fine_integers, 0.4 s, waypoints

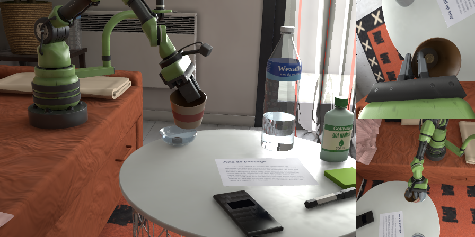R 384 227 586, 30 43 -85, 62 -77 -16, 13. Camera 1236 -447 870, -77 56 -31, 59 81 1
38425,22743,58613,-26107,-8606,-6225,1294

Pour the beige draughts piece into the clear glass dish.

29803,29406,59637,-24092,-6702,-3382,33
